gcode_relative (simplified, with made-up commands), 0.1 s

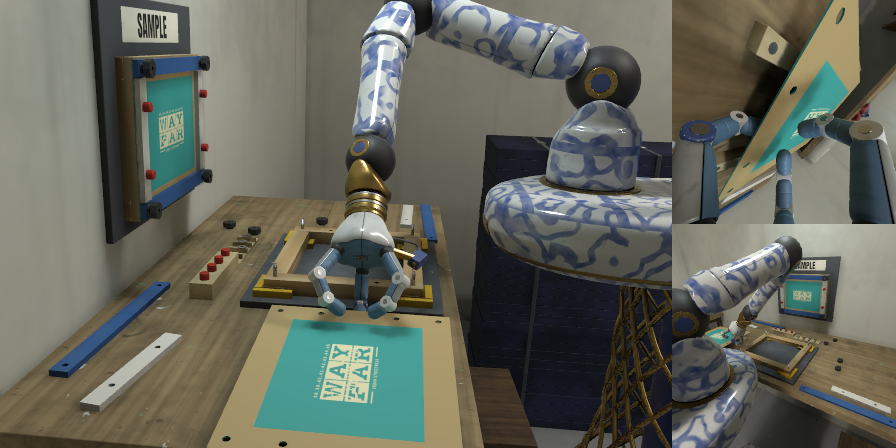R 416 335 40, -1 71 -71, -1 71 71, 37, tips 0 -29 133, 22 12 133, -22 13 133. Base. Camera 360 1117 384, 11 -96 -27, -99 -12 3

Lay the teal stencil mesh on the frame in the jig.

G91 G1 X-0.1 Y-1.3 Z1.4 A0.8 B-0.1 C0.0 S28.2
M100 (thumb) 0.0 2.2 0.1
M100 (index) -1.4 -0.8 0.0
M100 (middle) 1.1 -0.4 0.0
